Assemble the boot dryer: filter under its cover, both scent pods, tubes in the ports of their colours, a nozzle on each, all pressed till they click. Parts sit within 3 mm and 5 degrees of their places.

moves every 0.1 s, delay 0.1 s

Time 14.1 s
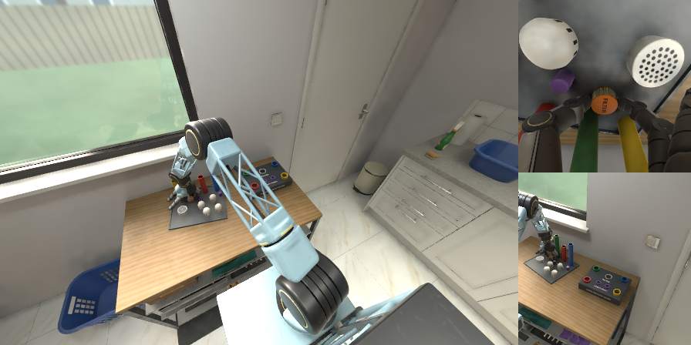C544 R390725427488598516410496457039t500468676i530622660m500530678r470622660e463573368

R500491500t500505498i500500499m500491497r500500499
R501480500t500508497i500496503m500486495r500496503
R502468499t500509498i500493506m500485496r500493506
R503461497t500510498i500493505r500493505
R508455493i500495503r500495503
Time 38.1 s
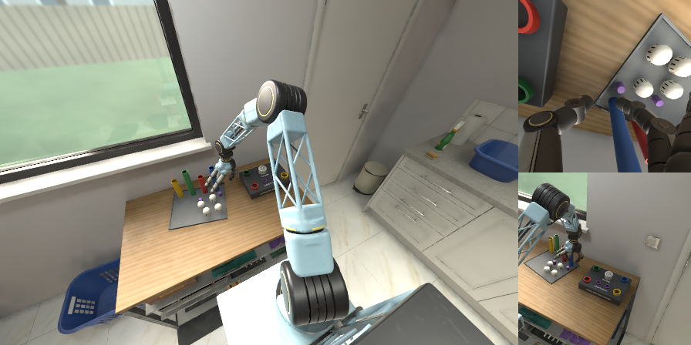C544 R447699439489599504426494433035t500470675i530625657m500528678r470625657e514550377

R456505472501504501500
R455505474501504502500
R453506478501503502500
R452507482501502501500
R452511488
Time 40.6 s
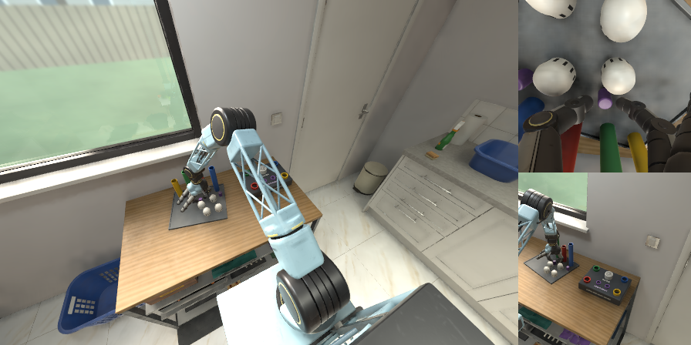C544 R408722425488599506422494438035t500470675i530625656m500528678r470625656e481568377

R501501499
Rt500504500m500495500
Rt500504500m500495500
Rt500504500m500495500
R500500500t500504500m500495500
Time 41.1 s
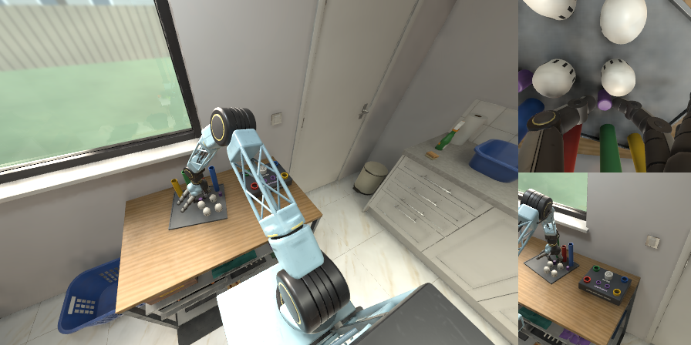C544 R408723425488599506422494438022t500475675i530625656m500521678r470625656e481568377

R500499500t500504500m500495500
R500491500t500510497i500496503m500482493r500496503
R500481500t500522490i500493506m500465481r500493506
R501470500t500532483i500493506m500453469r500493506
R503462500i500492506m500454471r500492506
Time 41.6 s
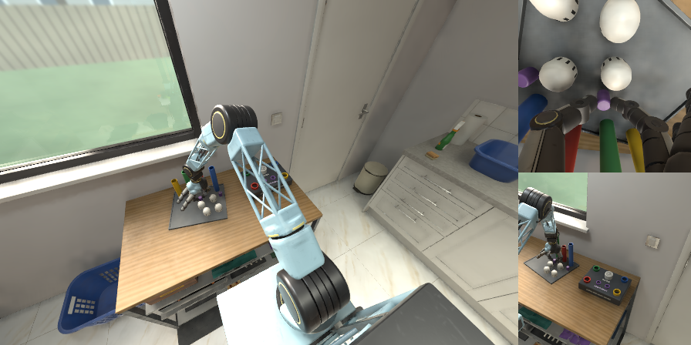C544 R408716425487599507422494438016t500478675i530620661m500518677r470620661e483563375

R510456500t500532484i500492506m500453471r500492506
R519454501i500492506r500492506
R533464503499501500500i500492505r500492505
R544478505499502500500i500492505r500492505
R550491509499504500500i500492505r500492505
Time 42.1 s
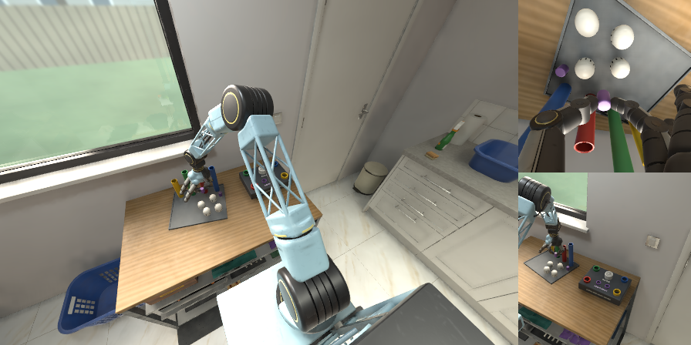C544 R421697426487599507421494439016t500478675i530607670m500518677r470607670e497548370

R552496513500505500500i500492505r500492505
R552498515500507500500i500492504r500492504
R552499517500508500500
R551500518499509499500
R551499519499509499500i500497501r500497501
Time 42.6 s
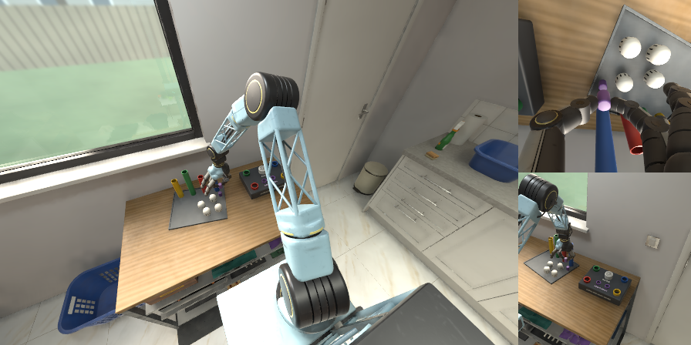C544 R448695433488599508414494450016t500478675i530597675m500518677r470597675e512543371

R550499519500509500500
R550500519500510500500
R550500519500510499500
R550500520500509499500
R550499519500509500500
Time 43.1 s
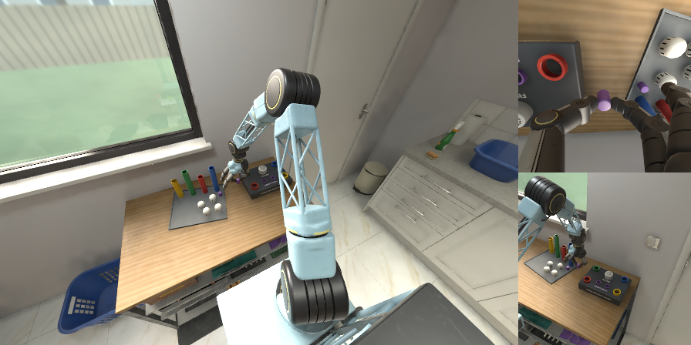C544 R475695443490599510407494465016t500478675i530595676m500518677r470595676e525541371

R551500519500510500500
R550500519501510500500
R549500519501510500500
R550499519500510500500
R551500520500509499500
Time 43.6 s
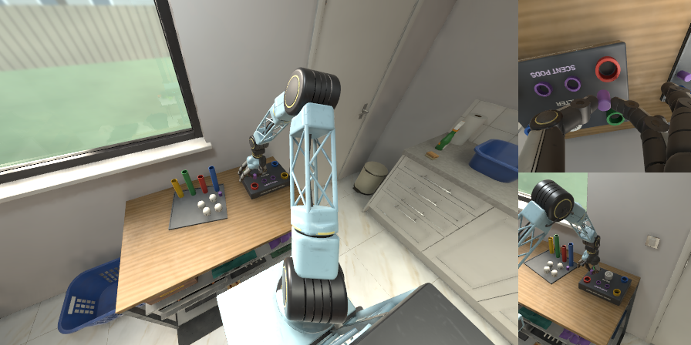C544 R501695453491599512402493483016t500478675i530595676m500518677r470595676e538542372

R550501519500509499500
R548502518500509500500
R542503516500508500500
R534505513501507500500
R519509508
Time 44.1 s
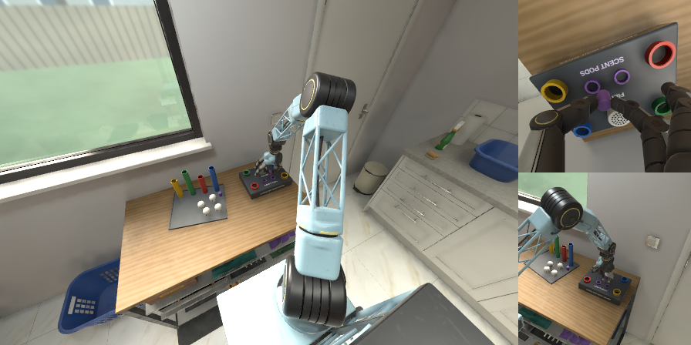C544 R524696462493599513400494498016t500478675i530595676m500518677r470595676e549545374

R508512503
R502509501
R500503500
hold
hold
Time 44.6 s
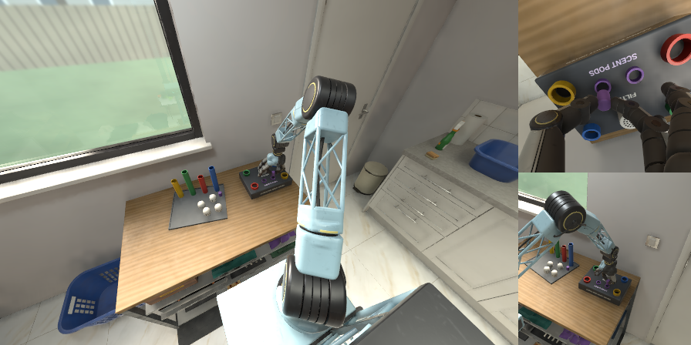C544 R527700463494599513400494498016t500478675i530595676m500518677r470595676e550547376

R500500500
hold
R500501499
R500503499
R500505499
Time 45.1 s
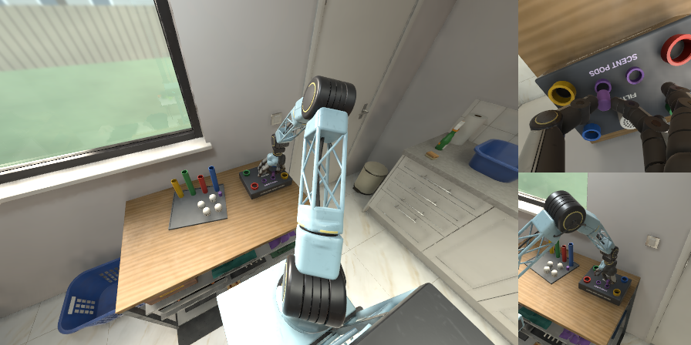C544 R527700463494599514400494498016t500478675i530595676m500518677r470595676e549548376

R500505499
R500505499
R500505499
R499505499
R499505499
